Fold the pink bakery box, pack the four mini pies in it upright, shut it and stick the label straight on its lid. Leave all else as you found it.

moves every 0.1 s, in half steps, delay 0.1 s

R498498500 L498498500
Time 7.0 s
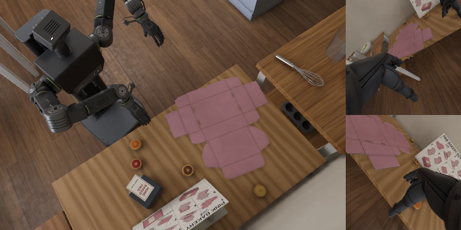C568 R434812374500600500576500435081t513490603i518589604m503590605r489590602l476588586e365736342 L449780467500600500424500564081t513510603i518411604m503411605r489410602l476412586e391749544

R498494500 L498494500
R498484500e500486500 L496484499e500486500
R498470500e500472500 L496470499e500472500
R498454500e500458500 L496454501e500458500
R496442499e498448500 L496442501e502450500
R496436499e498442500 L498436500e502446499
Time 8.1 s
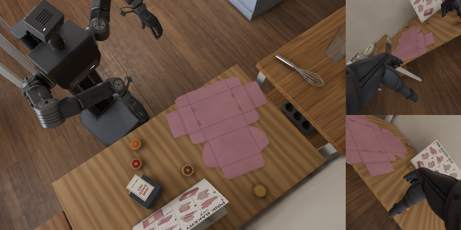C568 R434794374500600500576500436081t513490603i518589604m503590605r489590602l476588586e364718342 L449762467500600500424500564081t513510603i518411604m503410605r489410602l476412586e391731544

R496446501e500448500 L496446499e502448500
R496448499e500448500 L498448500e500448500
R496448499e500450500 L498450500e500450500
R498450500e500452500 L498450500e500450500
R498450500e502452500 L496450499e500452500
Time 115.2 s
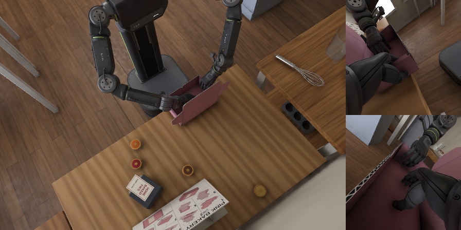C568 R493832399514599506586485549052t513507604i518572605m503572605r489573602l477575592e399775403 L519828428497599515579493562008t518455600i523436608m499434612r482435604l474431593e549738490

L502486499
L503484497
Rt511495501
hold
L503488497
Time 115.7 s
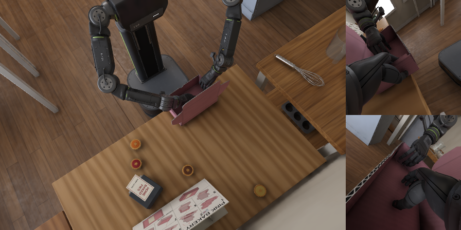C568 R493831399513599506586485549052t513508605i518572605m503572605r489573602l477575592e399775403 L519828428497599515579493561006t518455600i523437608m499436611r482436604l474430593e549737490

Rt511494500
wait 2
L503498497t503484489i499508499m500506499r500507499l504498500
Rt510494500 L503508497i499509499m500507500
L503514497i499510499m500508500
L503520497i499510499
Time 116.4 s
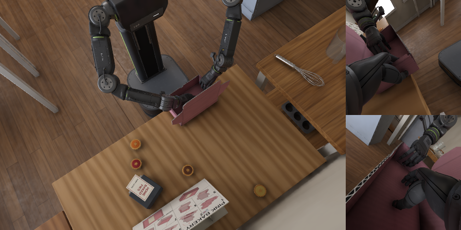C568 R493831399513599506586485549052t513508604i518572605m503572605r489573602l477575592e399775403 L519828428496599515579493562006t519456600i524439608m499437612r482437604l473428593e549738490

L502528499m500507500r500506499
Rt511493500 L502532499t501489493i499506499m501508499
L504532499
hold
hold
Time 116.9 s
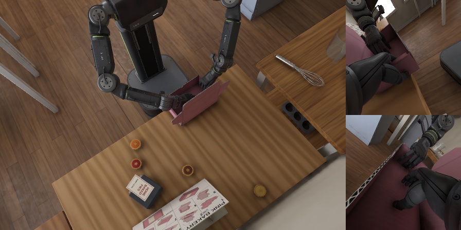C568 R492831400514599506586485550052t512507604i518572605m503572605r489573602l477575592e399775403 L518830427496599513578495562006t520458600i525441607m499439612r483439603l473429593e549740490

Rt512493500 Lm500504500r500505499
Lt500490495i499506499
Lt500491496r500506499
Li498507499
Li498507499
R497508503t512487499i500506500m500506500r500505500l500504499 L505520503t500495498i499503500m500501500r500503499l502499500
R497476503t513480498i500511500m500511500r500511500l500507497 L505514503t500499500i500499500m500499500r500499500l500499500
R497444503t513475495i500514500m500515500r500514500l499511495 L505508503t500500499i500498500
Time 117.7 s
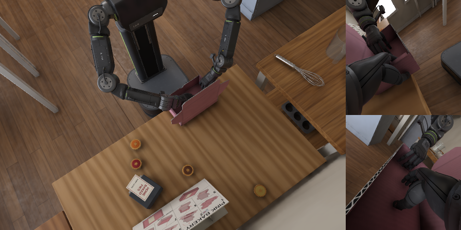C568 R492831400514599507586485549065t519500605i518578606m503577605r489578602l477578591e399775403 L518830427495599512578496562007t520460601i525442607m499441612r483440603l473429593e549741491

R500414502t503484496e480462479 L505502503t500501500i500498500m500497500r500498500l501498499
R500402502t492499500e483454476 L503498505t500501499i501498499m500496500r499497500l501497499
R499400504t490505503e489452477 Lt500502500i501497499m500495500r499496500l501497499
R478416497t492506503 L497484503t497513502i497495499m501491498r500494500l501493498
R440446482500506500500t496504501 L492460498t495521504i497493499m502490494r502492500l503484493
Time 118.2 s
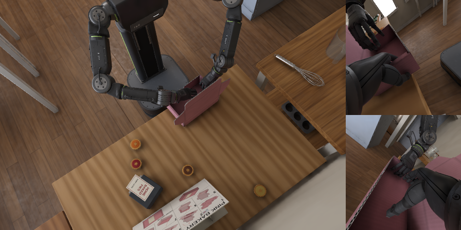C568 R492812400515599508586483549081t515489603i518587605m503588605r489587602l476587587e394767398 L519830427495599514577495563016t520465602i525437606m500435611r483436603l472427592e550739491

R408474471500516502500 L489436495493498503500t494526503i496491499m503488495r503488499l502485493
R391490465497528503500 L489422495481498504500t495525501i497488499m503491496r502487500l503491496
R389494466497536505500 L490418498470496507500t497522500i496487499m502491498r503485500
R393494467494542507500 L494416499463496508500t498513500i496492500m501496499r503490500l502498499
R395494467496544507500e395460519 L501424506462494512500t499505500i497497500r503495499
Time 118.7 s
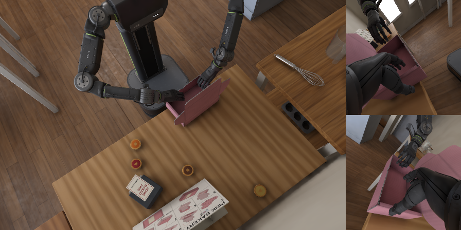C568 R470808393514599503594486531081t513491604i518587605m503588605r489587602l476587587e371762399 L517814426492600500576506565066t513499605i519421605m503421605r488416603l476413586e553732500

R395494466494544507500 L512438519465488519500r502501499
R395494466496544507500 L521454536468484523500i500501500r501503500
R395494466494544507500 L528466548472480524500r500504500
R395494466494544507500 L532476559472478524500r500504500
R395494466494544507500 L530486566472474522500
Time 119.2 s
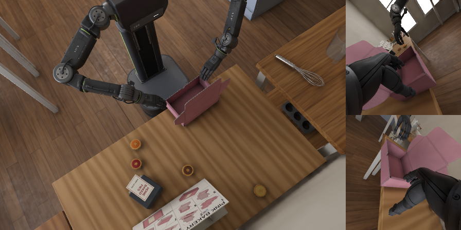C568 R448807385509599495600491499081t513491604i518587605m503588605r489587602l476587587e351753406 L521804431479595475565533568066t512500605i518421605m503421605r490419602l476412586e558737522

R395494466494544507500 L530494577475470521500
R395494466494544509500 L528500584479468520500r500501500
R393494465494540507500 L527504588484464517500
R391494465496536507500 L526504590487462513500
R408496471497526505500 L524504590492460508500l500501500
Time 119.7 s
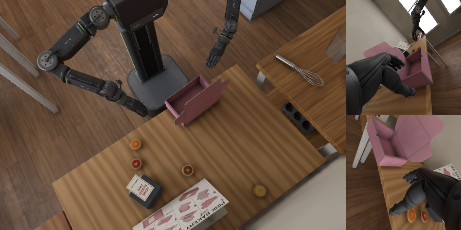C568 R425806378502599489595495469081t513491604i518587605m503588605r489587602l476587587e336743417 L527803448475586455542551575066t512500605i518421605m503421605r490421602l476412586e554744549

R443498481 L525504588499458504500l500502501
R477500493500506502500 L524504583506458501500l500502501
L523504579511458498500l500502501
L520504572513460497500l500503502
L517504568516464493500l500504502
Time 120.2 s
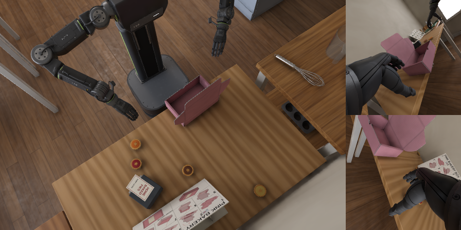C568 R418806375499599489593497462081t513491604i518587605m503588605r489587602l476587587e333740420 L533803465490587452517549586066t512500605i518421605m503421605r490421602l476415587e546738568

L510502556515470495500
L503502533511482498500l500503502
Ll500502501
hold
hold
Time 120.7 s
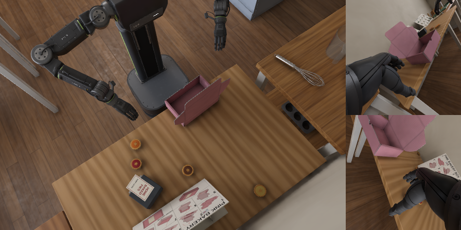C568 R418806375499599489593497462081t513491604i518587605m503588605r489587602l476587587e333740420 L535804472497591458506542590066t512500605i518421605m503421605r490421602l477421590e539740577

hold
hold
hold
R498498501 L497498503l500498499
R497498503 L497498505
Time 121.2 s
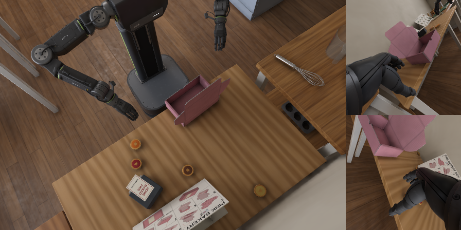C568 R418806375499599489593497462081t513491604i518587605m503588605r489587602l476587587e333740420 L535804472497591458506542590066t512500605i518421605m503421605r490421602l477422591e539740577

R497496505
hold
hold
hold
hold
B503499501
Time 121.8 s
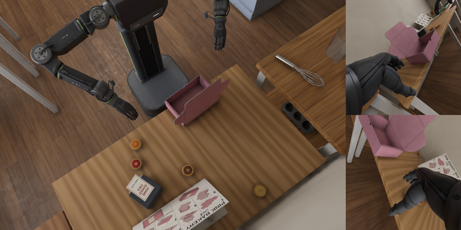C568 R418805376499599489593497462081t513491604i518587605m503588605r489587602l476587587e333740420 L535804472497591458506542590066t512500605i518421605m503421605r490421602l477423591e538740577

B512495503
B526490506
B539484510
B549481512
B554479513
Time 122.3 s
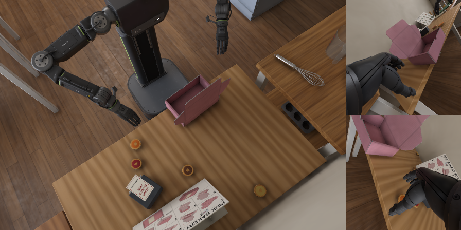C568 R424805360499599489594496465081t513491604i518587605m503588605r489587602l476587587e339740402 L539803460498591458503543590066t512500605i518421605m503421605r490421602l477423591e540740564

B553479513
B547481512
B538485509
B525490506
hold
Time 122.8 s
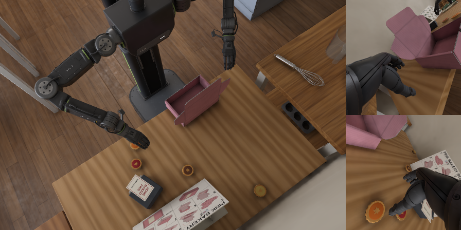C568 R435806336500599489595497468081t513491604i518587605m503588605r489587602l476587587e347739376 L545804440500591458500542591066t512500605i518421605m503421605r490421602l477423591e542739546

hold
hold
hold
hold
hold
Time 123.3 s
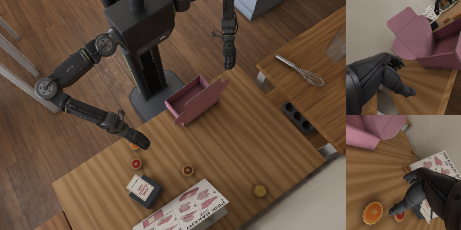C568 R435805337500599489595497468081t513491604i518587605m503588605r489587602l476587587e348740376 L546803440500591458500542591066t512500605i518421605m503421605r490421602l477423591e543740545

hold
hold
R505498503
R540500497500502500500
R580500492500506500500
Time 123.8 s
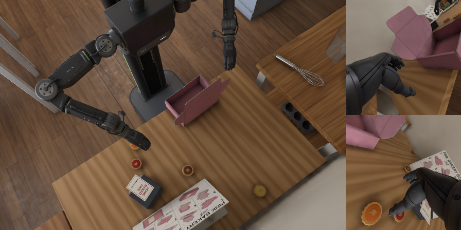C568 R437805336500599489595497468081t513491604i518587605m503588605r489587602l476587587e349741374 L545803440500591458500542591066t512500605i518421605m503421605r490421602l477423591e543740545

R611500489500512500500
R622500487500516500500
R624500488498520500500
R622500485498522500500
R619504474498524500500
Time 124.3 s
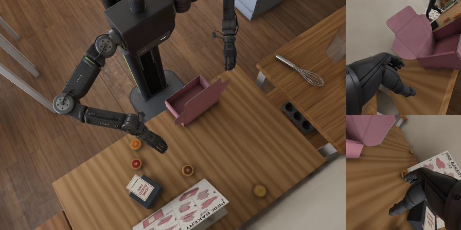C568 R461806333498599490591497458081t513491604i518587605m503588605r489587602l476587587e368754362 L546804440500591458500542591066t512500605i518421605m503421605r490421602l477423591e543740545

R614510459499524498500
R602518439499524498500
R591526427498522500500e611528480
R578538419498522500500e607524488
R570552420496522499500e604524495
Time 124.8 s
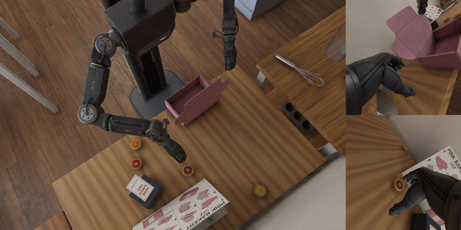C568 R483810320496600491582498443081t513491604i518587605m503588605r489587602l476587587e392762356 L546804440500591458500542591066t512500605i518421605m503421605r490421602l477423591e543740545

R561568424496520499500
R553576432496518499500
R533558454
R516532477
hold
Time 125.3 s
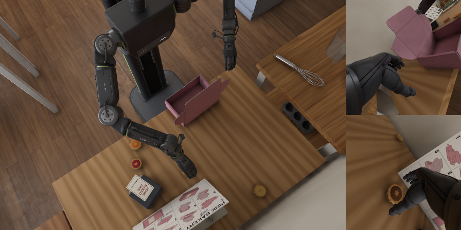C568 R493823307495599491575497434081t513491604i518587605m503588605r489587602l476587587e409767357 L546804440500591458500542591066t512500605i518421605m503421605r490421602l477423591e543740545

hold
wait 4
R498498500
hold
hold
hold
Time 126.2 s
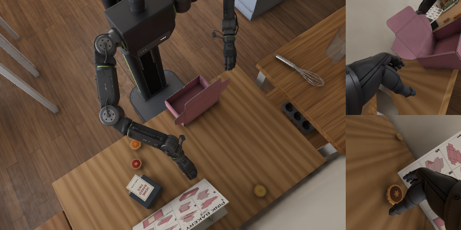C568 R493823307496599490575496434081t513491604i518587605m503588605r489587602l476587587e410768357 L546804440500591458500542591066t512500605i518421605m503421605r490421602l477423591e543740545

R498516500t500506501i500496500m500498500r500497500l500499501
R496534499t500512501i500490500m500492500r500492500l501494503
R496550499t500515501i500487500m500488500r500488500l501491504
R494550499t500512500i500488500m500488500r500488500l500490504
R496534499t500511500i500487500m500488500r500488500l500488502
Rt499509500i500495500m500488500r500488500l499488500
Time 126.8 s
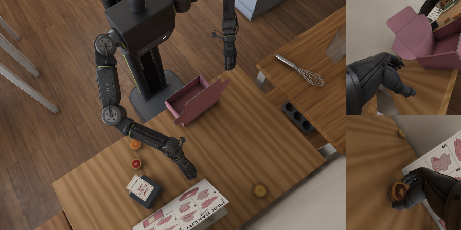C568 R493831306496599490575497434055t513506605i518573605m503575605r489574602l477574592e412771359 L546804440500591458500542591066t512500605i518421605m503421605r490421602l477423591e543740545

R498506501t500502500i499500500m500494500l500494499
Rt500506500i499500500m501502500r500498500l500501499
Rt501512499i500496500m501502499l500503500
Rt500512499i500496500r500501500
Ri500495500m500497500r500498500l500499500
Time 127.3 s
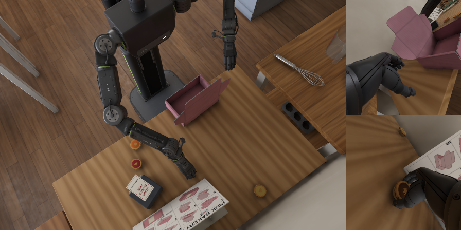C568 R493833307496599490575496434047t513511605i518570605m504572605r489568602l477568591e412771359 L546804440500591458500542591066t512500605i518421605m503421605r490421602l477423591e543740545

Ri500494500m500496500
Ri500493500m500495500l500498500
Rm500497499
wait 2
Ri500496499m500498500r501497499
Rt500509499i500495499m500497500l500499500
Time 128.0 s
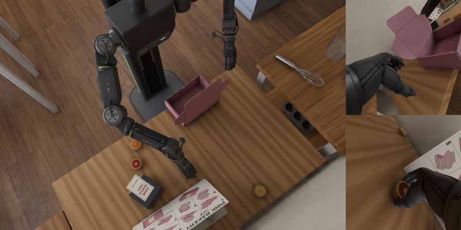C568 R493833306496599490575496434044t513512604i518568605m503570605r489566602l477566591e412771359 L546804440500591458500542591066t512500605i518421605m503421605r490421602l477423591e543740545

hold
hold
R498454501
R498410501500496500500
R493376504500486500500
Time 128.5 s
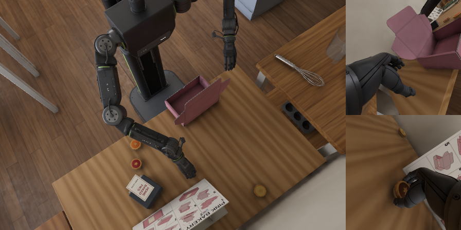C568 R493827306496599489576496435043t513513604i518567605m504569605r490565602l477566591e410769358 L546804440500591458500542591066t512500605i518421605m503421605r490421602l477423591e543739545

R487374513500474500500e457442474
R467392537500466500500
R447418562502462500500
R427452584502460500500
R416478596502460500500
